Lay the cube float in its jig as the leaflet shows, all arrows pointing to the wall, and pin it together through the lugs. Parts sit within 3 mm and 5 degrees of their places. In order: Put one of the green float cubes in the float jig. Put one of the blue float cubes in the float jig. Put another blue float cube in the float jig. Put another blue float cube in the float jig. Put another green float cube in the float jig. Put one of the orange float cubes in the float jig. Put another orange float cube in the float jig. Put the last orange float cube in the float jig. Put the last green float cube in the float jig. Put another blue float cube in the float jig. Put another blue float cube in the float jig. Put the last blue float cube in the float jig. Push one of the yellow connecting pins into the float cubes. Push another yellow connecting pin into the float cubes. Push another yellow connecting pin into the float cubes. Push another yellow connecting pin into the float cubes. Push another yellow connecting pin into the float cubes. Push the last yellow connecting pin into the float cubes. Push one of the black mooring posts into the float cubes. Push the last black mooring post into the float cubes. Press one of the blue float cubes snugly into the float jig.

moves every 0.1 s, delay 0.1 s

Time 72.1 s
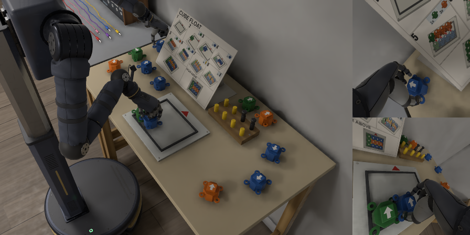C547 R475755486498600499598502482033t515513624i515579625m506545564r490542557l478541552e419715416 L480759626500600500405500468041t515492624i515416625m506456574r490460566l478461559e391666619

R497506502 L500502500t500496500i500504500m500500501r500500501
R498504501
R499503500 Lt500499500i500502500
Lt500495500i500506500m500500498r500500498l501500499
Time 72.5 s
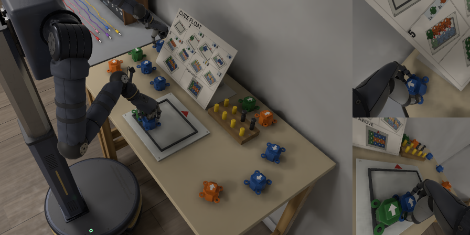C547 R473758487498600499598502482033t515513624i515579625m506545564r490542557l478541552e418715417 L480761626500600500405500468034t515488624i515420625m506457575r490460566l478461559e391667619

Lt500493499i500508499m500500497r500500497l501500497
Lt500491499i500509499m500500497
Lm500500497r500500497
Rt499506500i501494500r500501499 Li501508499m500500497r500500497l500500498
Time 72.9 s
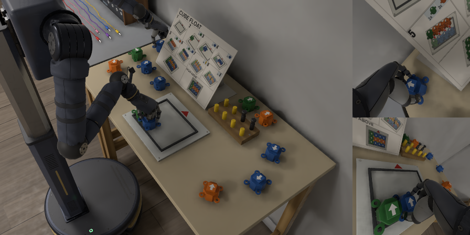C547 R473758487498600499598502483033t515513624i515579625m506545564r490542557l478541552e418715416 L480761626500600500405500468033t515487624i515422625m506456572r490460564l479461558e391667619

Rt500502500i501498500r500501500 L500495500m500500497l500500498
R500500500t500499500i500501500r500499500 L500488499m500500497r500500497l500499498
R500499500t501498500i500502500r500499500 L498475496m500500497r500500497l501499498
R500498500t500497500i499503500 L494465490500501500500
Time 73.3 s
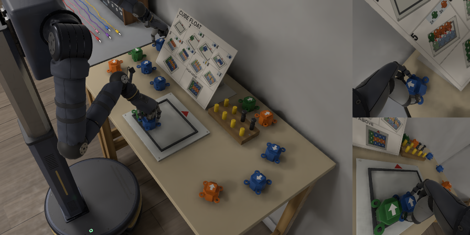C547 R473758487498600499598502483035t515512624i515580625m506545564r490542557l478541551e418715416 L480758625500600500405500468033t515487624i515422625m506456568r490460560l479460554e390666619

R500494499501500499500t500496500i500504500e503499497 L484465477500503500500m500500497r500499498l500499498e477481510
R499491499501500498500i500504500m500500502r500500502l500499501 L476471462500504500500e472485509
R500486499m500499505l501498503 L471483451500504500500e474495505
R502484498m500500506r500499506l501498505 L470495445500505501500m500499498r499499499l500499499
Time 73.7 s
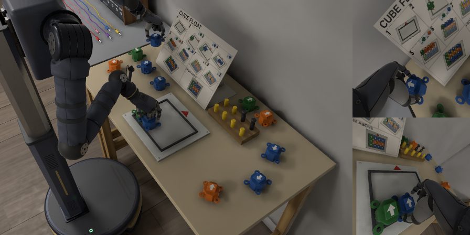C547 R473755487500600500598500483041t515508624i515584625m506544565r490541558l478541552e419715416 L472744613501600500404501472033t515487624i515422625m506456565r490459558l479459552e380659624

R512489492m500500506r500499504 L472500443500506501500
R523496485m500500505 L476501442499506500500
R535499476500499500500m500499504r500500502l500500502 L480501442499505500500r500499499
R544500469r500500502e525488475 L483501442500505501500e508514495
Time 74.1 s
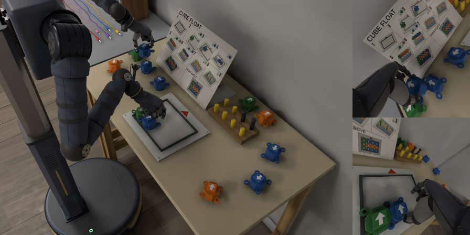C547 R480751482500600500598500483042t515508624i515585625m506544572r490540562l479539556e422714414 L460744588501600500402501480033t515487624i515422625m506455563r490459557l478458552e373662623

R549500466500499500500r500500502l500500502e528485473 L486500442500506501500e515515494
R550500465500498500500m500500501r500500502e527484475 L489500443500506500500e519519491
R550500466r500500502l500500502e525484477 L492501444500505500500e524522488
R550500466500499499500e524483481 L495501444499505500500e530524484
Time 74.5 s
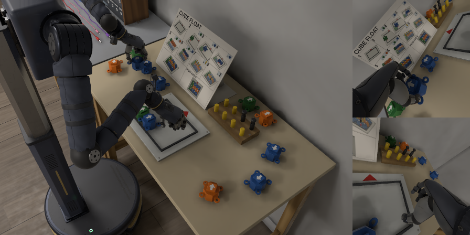C547 R502751467499600500599501485041t515508624i515585625m506543574r490540565l478539559e433708403 L455744563500600501401501488033t515487624i515422625m506455563r490458557l478458552e379670620

R550499466500499499500e523483483 L499500443499506501500e534525479
R550500465500499500500e523483485 L502500443500506501500e537525475
R550500465500499500500e523483488 L506500443500505500500e539524470
R550500466500499499500 L509500444500505500500e539523466
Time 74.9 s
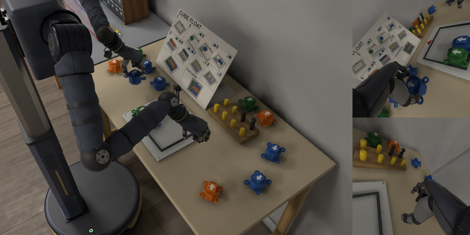C547 R524751452499600500599501487041t515508624i515585625m506543574r490540566l478539560e444701395 L455744538500600500400500496033t515487624i515422625m506455563r490458557l478458552e393681611

R550500466500499499500 L512500444500506500500e539520462
R549499466500498500500 L515500444500506500500e538517458
R549499465 L519500444500505500500e537513455
R549500465500499499500 L523499444500505500500e535510453
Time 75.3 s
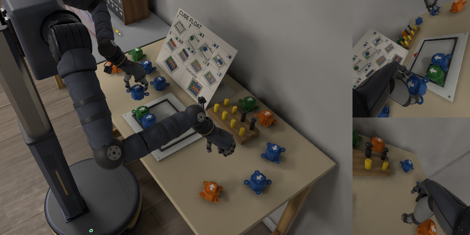C547 R546751437499600500599501489041t515508624i515585625m506543574r490540566l478539560e455694392 L461744513500600500400500505033t515487624i515422625m506455563r490458557l478458552e411690595

R550500466500499499500 L526499444500505500500e532506452
R549500467500499499500 L528499445500505499500e527505450
R544502470500499499500 L530499446499505499500e513514447
R537504474 L531499450499505500500e499523445
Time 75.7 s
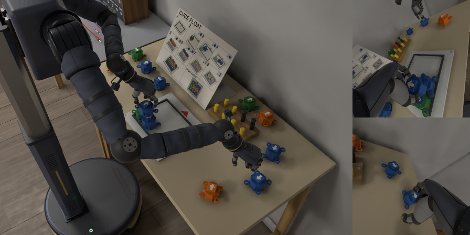C547 R568752422500600501600501491041t515508624i515585625m506543574r490540566l478539560e468689396 L473744489500600501401500512033t515487624i515422625m506455563r490458557l478458552e425693573

R524504483 L524500463499504500500e495518455
R511504492499499500500 L516500477500503499500e499507472
R503503499 L509500490
L502500498
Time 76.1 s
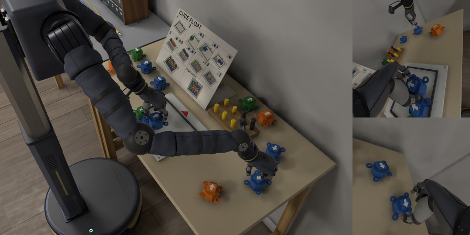C547 R577753415499600500600501492041t515508624i515585625m506543574r490540566l478539560e476688402 L482744474499600501402499518033t515487624i515422625m506455563r490458557l478458552e425699553

hold
hold
hold
hold
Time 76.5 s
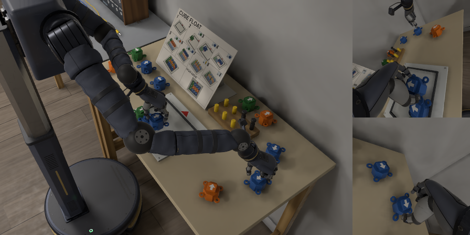C547 R577753416499600500600501492041t515508624i515585625m506543574r490540566l478539560e476688402 L482744474500600500402500518033t515487624i515422625m506455563r490458557l478458552e426699552

hold
hold
hold
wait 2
R500504500500501499500 L501509500e493506496
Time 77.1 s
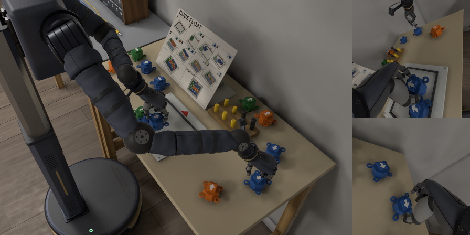C547 R577753416499600500600501492041t515508624i515585625m506543574r490540566l478539560e476688402 L482744474500600500402500518033t515487624i515422625m506455563r490458557l478458552e425699553

R500509500 L502520500
R499513499500501500500 L501525500
R500513499t500502500i500498500 L500524501e498502499
R500512501t500504500i500495500m500500499r500500499l501500499 L498518502e497503502
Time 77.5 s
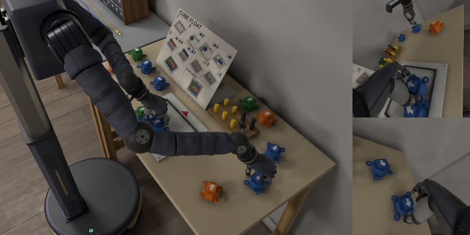C547 R577758415500600500600500490041t515508624i515585625m506543574r490540566l478539560e476689404 L483753474500600500402500518033t515487624i515422625m506455563r490458557l478458552e422702551

R500510501t500502500i500496500m500501500r500500501l501500500 L497511504e493506501
R500506500t500504500i500494500r500500501 L496507503e490508500
R499502500t500504500r500500501 L497505502e491507499
R499501500 L497504501
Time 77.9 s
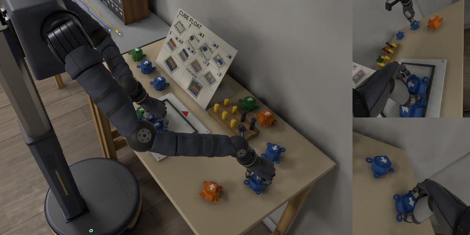C547 R577761415500600500600500490036t515511624i515579625m506544574r490540567l479539560e477691406 L482758475500600500402500518033t515487624i515422625m506455563r490458557l478458552e420704551

Rt500501500r500500499 L499503500
Rt501505500i501494500m500499498r500500498l500500498
Rt501507499i501492499m500500497r500500497l500500497 L500500500
Rt501508499i501491499m500500497r500500497l501500497
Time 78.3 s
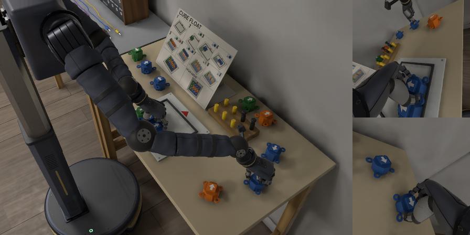C547 R577762415500600500600500490034t515512625i515578625m506544573r490540565l479539559e477691406 L481759475500600500402500518033t515487624i515422625m506455563r490458557l478458552e418705551

Rt500509499m500500497r500500497l501500497
R500499500m500500497r500500497 Lt500493500i500506500
R500495500m500500497r500500497l500500498 Lt500498500i500502500
R499488501m500500497r500500497l500500498 L500499500t500501500i500499500
